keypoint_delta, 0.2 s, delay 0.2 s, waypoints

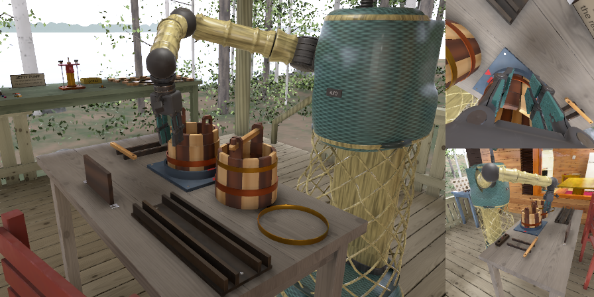R -159 325 1072, 6 99 13, -90 0 43, 34. Base. Camera 1271, 0 32 95, 100 -1 0

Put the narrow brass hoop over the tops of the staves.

R512453488500500501500500501 B500500500
